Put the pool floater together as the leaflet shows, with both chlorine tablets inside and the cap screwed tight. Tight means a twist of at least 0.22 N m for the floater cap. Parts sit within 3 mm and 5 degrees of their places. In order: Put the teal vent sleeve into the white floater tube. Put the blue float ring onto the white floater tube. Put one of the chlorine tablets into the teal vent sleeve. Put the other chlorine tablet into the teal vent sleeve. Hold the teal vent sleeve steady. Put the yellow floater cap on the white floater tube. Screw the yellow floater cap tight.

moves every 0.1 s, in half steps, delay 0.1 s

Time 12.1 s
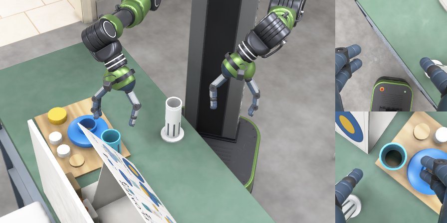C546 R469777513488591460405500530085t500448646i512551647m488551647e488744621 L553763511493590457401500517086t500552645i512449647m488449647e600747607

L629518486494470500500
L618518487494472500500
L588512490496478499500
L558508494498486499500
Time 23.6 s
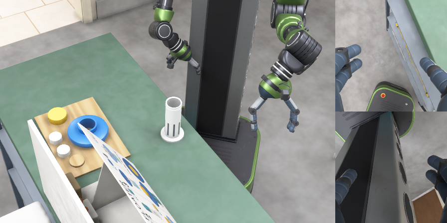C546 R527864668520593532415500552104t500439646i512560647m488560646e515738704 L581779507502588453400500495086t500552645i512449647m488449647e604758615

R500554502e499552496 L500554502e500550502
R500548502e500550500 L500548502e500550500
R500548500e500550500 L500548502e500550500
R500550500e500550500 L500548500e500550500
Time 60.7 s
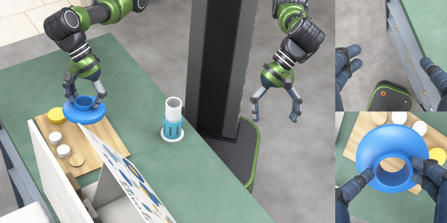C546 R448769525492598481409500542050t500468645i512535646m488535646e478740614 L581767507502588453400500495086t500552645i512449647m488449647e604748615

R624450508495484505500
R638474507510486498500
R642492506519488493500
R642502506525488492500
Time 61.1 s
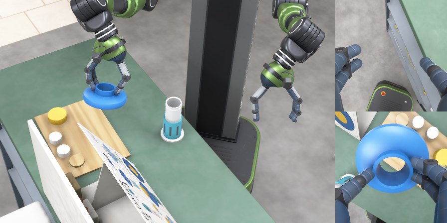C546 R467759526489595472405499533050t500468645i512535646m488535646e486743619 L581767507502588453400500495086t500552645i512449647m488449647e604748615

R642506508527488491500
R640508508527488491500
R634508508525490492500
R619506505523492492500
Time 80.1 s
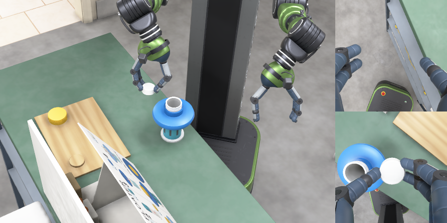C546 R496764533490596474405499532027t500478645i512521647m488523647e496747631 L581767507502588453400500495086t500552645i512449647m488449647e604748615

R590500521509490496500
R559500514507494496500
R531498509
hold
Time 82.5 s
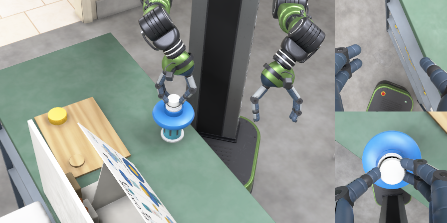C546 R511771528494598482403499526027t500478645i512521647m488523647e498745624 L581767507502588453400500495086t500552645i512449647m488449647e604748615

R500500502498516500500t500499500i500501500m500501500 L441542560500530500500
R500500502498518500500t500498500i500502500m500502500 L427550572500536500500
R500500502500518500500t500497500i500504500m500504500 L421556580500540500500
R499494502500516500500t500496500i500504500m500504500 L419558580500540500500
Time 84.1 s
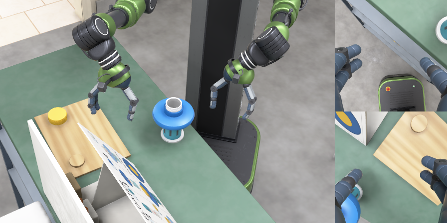C546 R465774513493597475404500529087t500448646i512552647m488551647e483739611 L554787533482588457408500539086t500552645i512449647m488449647e608748631

R429560479494494501500
R453542487
R478520495
hold
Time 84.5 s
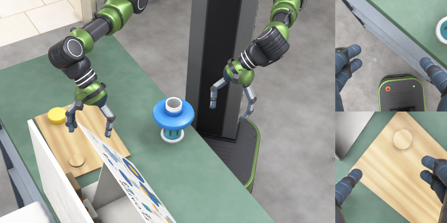C546 R451786509494596472403501524087t500448646i512552647m488551647e476735606 L553787533482588457408500539086t500552645i512449647m488449647e608748631

L502498501
hold
hold
hold
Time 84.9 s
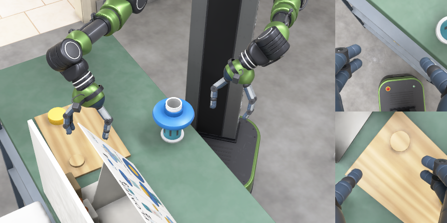C546 R450787509493596472403500525087t500448646i512552647m488551647e476735606 L554787533482588457408500539086t500552645i512449647m488449647e608748631

hold
R500498502 B497497498
B489488493
B478477486
B469467480
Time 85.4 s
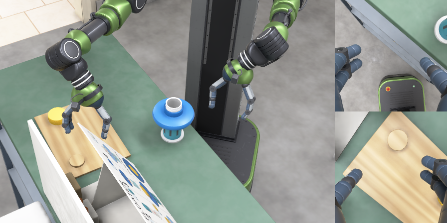C546 R448787511493596472403500525087t500448646i512552647m488551647e474735609 L552787534481589458408500540086t500552645i512449647m488449647e607748633

B464463478
B465464479
B472471482
B483482488
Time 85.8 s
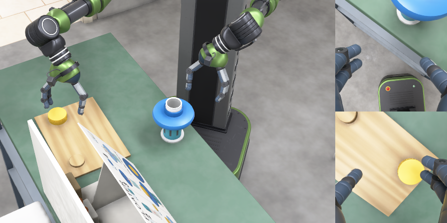C546 R427786537491596472405501531087t500448646i512552647m488551647e461735631 L533786554479588458411501546086t500552645i512449647m488449647e595747648

hold
hold
hold
hold
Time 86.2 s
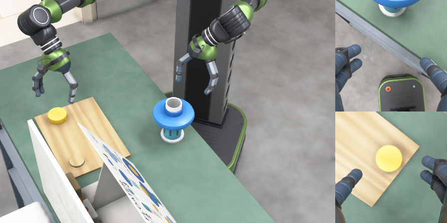C546 R422786544491596472406500533087t500448646i512552647m488551647e457735638 L528787559478588459412500547086t500552645i512449647m488449647e591748652

hold
hold
hold
hold
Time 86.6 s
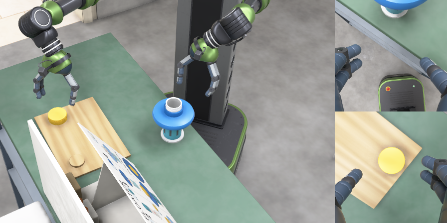C546 R422787544491596472406500533087t500448646i512552647m488551647e457735638 L528787559478588459412500548086t500552645i512449647m488449647e591748652

hold
hold
hold
hold
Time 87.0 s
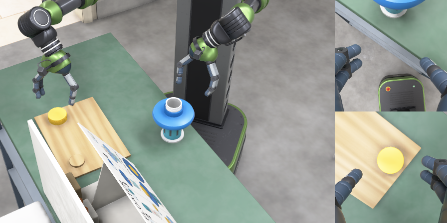C546 R422787543491596473406500533087t500448646i512552647m488551647e457735638 L528787558478588459412500548086t500552645i512449647m488449647e591748651

L498502500489500507500
L494510493476500512500
L493518487464500519500
R502498500 L489520482454500524500
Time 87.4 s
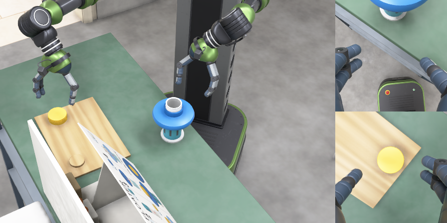C546 R422787544491596472406500533087t500448646i512552647m488551647e457735638 L527787558475585454412500548086t500552645i512449647m488449647e592747654

L491522480449500527500
L491524480448500530500
L491524480448500530500
L489526480447500528500
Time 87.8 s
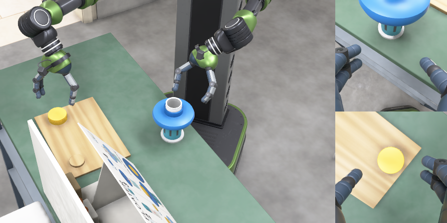C546 R422787543491596472406500533087t500448646i512552647m488551647e457735638 L525791553463564433412500548086t500552645i512449647m488449647e596746661

L491524480451500525500
L494522483456500523500
L497514486467500517500
L498508492478500512500
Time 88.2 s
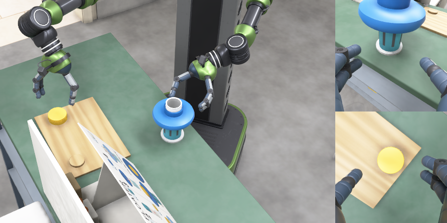C546 R422787544491596472406500533087t500448646i512552647m488551647e457735638 L522795549455535418412500548086t500552645i512449647m488449647e595746661

L499502496
L500500500495500503500
hold
L500498502
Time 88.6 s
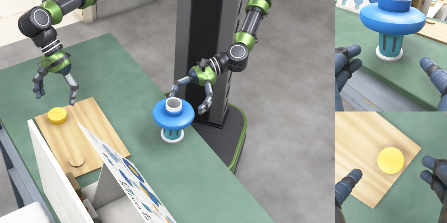C546 R422787543491596472406500533087t500448646i512552647m488551647e457735638 L522796548453524415412500548086t500552645i512449647m488449647e594746659

hold
hold
hold
R501516496513500495500t500505500i500496500m500495500 L488508476t500495500i500505500m500505500
R499534488527500491500 L476518453
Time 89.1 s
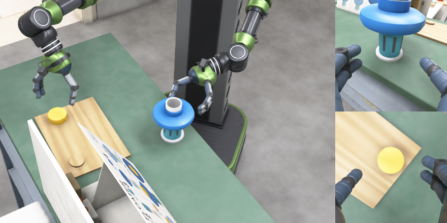C546 R422787543491596473406500533087t500448646i512552647m488551647e457735638 L522796548453524415412500548086t500552645i512449647m488449647e594746659

R498550482536500489500t500505500i500496500m500495500 L467522434t500495500i500505500m500505500
R497556480538500488500t500505500i500496500m500495500 L467522434t500495500i500505500m500505500
R500550485531500490500t500505500i500496500m500495500 L469516442t500495500i500505500m500505500
R501540496519500493500t500505500i500496500m500495500 L473512451t500495500i500505500m500505500
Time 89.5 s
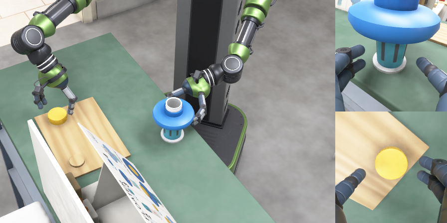C546 R422796540498600494406500533075t500454645i512547647m488545647e451725625 L516800537453524415412500548074t500546645i512455647m488455647e590748648

R503532503509500496500t500505500i500495500m500495500 L479506464t500495500i500505500m500505500
R503524505t500505500i500495500m500495500 L485502473t500495500i500505500m500505500
R503514505t500505500i500495500m500495500 L492500484t500495500i500505500m500505500
R503506503t500505500i500495500m500495500 Lt500495500i500505500m500505500
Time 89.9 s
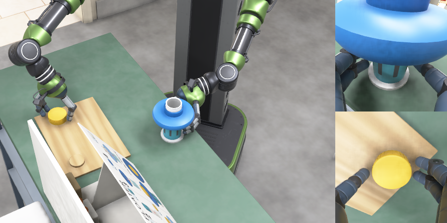C546 R422802540500600500406500533064t500460646i512542647m488540647e446713615 L512801530453524415412500548062t500540645i512461647m488461647e586748640

Rt500505500i500495500m500495500 Lt500495500i500505500m500505500
Rt500505500i500495500m500495500 Lt500495500i500505500m500505500
Rt500505500i500495500m500495500 Lt500495500i500505500m500505500
Rt500501500i500495500m500499500 Lt500501500i500501500m500505500
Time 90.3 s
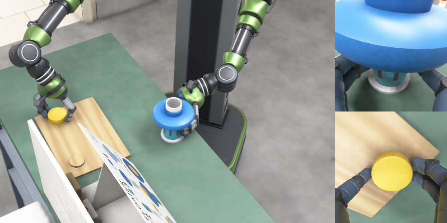C546 R422803540500600500406500533054t500465646i512537647m488535647e445712614 L512801529453524415412500548053t500535646i512465647m488465647e585748638

Rt500499500i500495500 Lt500492498i500506499m500506499
Rt500501500i500499500 Lt500484496i500512498m500511498
Rt500510498i500495499m500493499 Lt500476493i500517496m500516496
Rt500519495i500489497m500487497 Lt500478494
Rt500524493i500483496m500482496 Lt500478494i500518496m500518496
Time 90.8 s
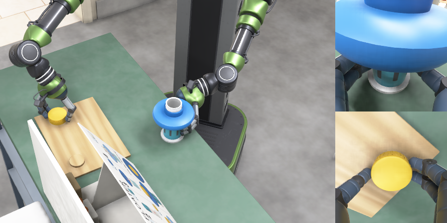C546 R422803540500600500406500533052t500465646i512534647m488535647e445712615 L512801529453524415412500548049t500533645i512467647m488467647e585748638

R503496505m500482496
R505494505i500482496m500481496
hold
hold
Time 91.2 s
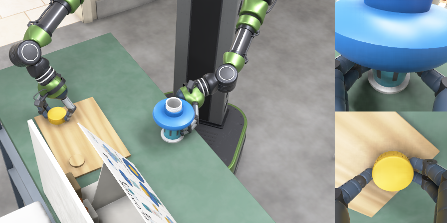C546 R422803540500600500406500533049t500468645i512534647m488534646e445713615 L512801529453524415412500548049t500533644i512467647m488467647e585748638

hold
hold
R505464503498500500500
R511432503494496501500
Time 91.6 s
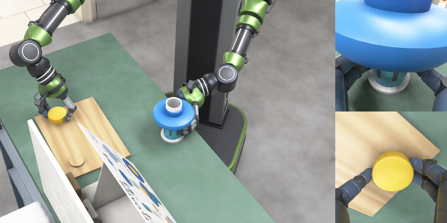C546 R422803540500600500406500533049t500468645i512534647m488534646e446713615 L512801529453524415412500548049t500533644i512467647m488467647e585748638

R532410504484490504500
R553408505476484504500
R572406507468478504500
R586400507462472505500 L502502501
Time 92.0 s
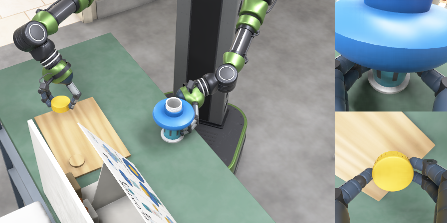C546 R428788540499599490404502527049t500468645i512534647m488534646e453725625 L512801529453524415412500548049t500533644i512467647m488467647e585748638

R603400507460468506500 L500504502
R619410505466464504500 L500506502
R630426502476462504500 L500508502
R640446498486462503500 L502510501
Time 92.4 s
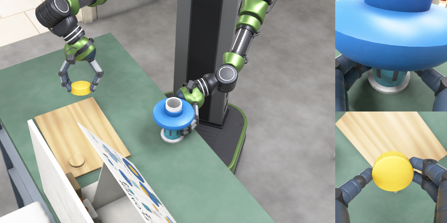C546 R446771541499595468400502507049t500468645i512534647m488534646e463736636 L512801529453523415412500548049t500533644i512467647m488467647e585748638

R647464496497462503500 L502510501
R650480497505462503500
R652490497511464503500 L500510502
R652496497515466502500
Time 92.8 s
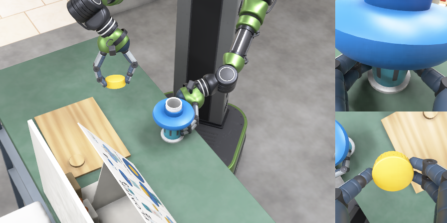C546 R472765540505594466401499484049t500468645i512534647m488534646e471737637 L512801529453523415412500548049t500533644i512467646m488467647e585748637

R647498496515468502500
R639500496513472503500
R621502498511476501500
R590500498511480501500
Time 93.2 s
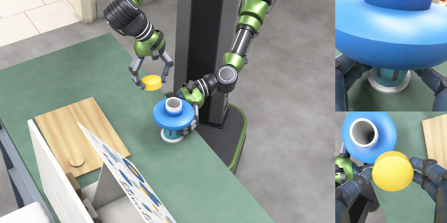C546 R498765539508597476406499466049t500468645i512534647m488534646e480735630 L512802529453523415412500548049t500533644i512467646m488467647e585748637

R556498500509484502500
R527498499506490500500
hold
hold
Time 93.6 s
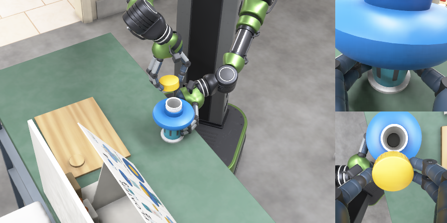C546 R508765539509598482410500457049t500468645i512534647m488534646e484732626 L512802529453523415412500548049t500533644i512467646m488467647e585748637

hold
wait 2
R496502499
hold
hold
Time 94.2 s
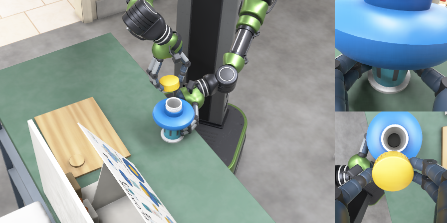C546 R508765539509598482410500457049t500468645i512534647m488534646e484732625 L512801529453523415412500548049t500533644i512467646m488467647e585748637

hold
hold
R506504482503496505500t500518496i500484496m500483496
R513506462509490510500t500516497i500485497m500484497 Lt500479495m500519495
R519508444518486514500t500515497i500486497m500485497
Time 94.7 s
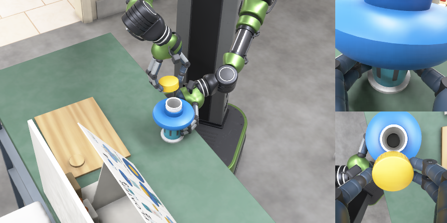C546 R508766538509598482410500457049t500468645i512533646m488534646e484731624 L512801529453523415412500548049t500533644i512467646m488467647e585748637

R520510441523482517500t500515497i500487497m500486497 L502510501
R517514452522478515500t500515497i500488497m500487497
R511516470517476510500t500514498i500489498
R505520488510482506500m500488498
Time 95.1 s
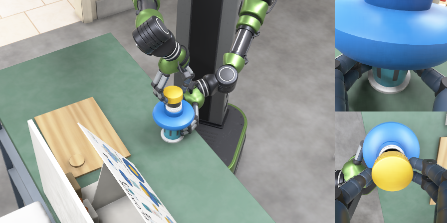C546 R511768529501600495415498447049t500467645i512533646m488534646e488716608 L512802529453523415412500548049t500533644i512467646m488467646e585748637

R500522498t500514497
R499524502
R499520502500502500500i500490498
R500514502500510500500
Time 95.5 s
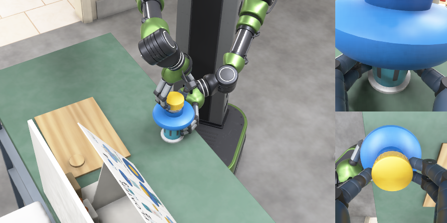C546 R512772527498600500420498441050t500467645i512533646m488534646e490709603 L512802529453523415412500548049t500533644i512467646m488467646e585748637

R500506500500526500500
R500504498498564500500
R498504499498604500500
R498504499498632500500
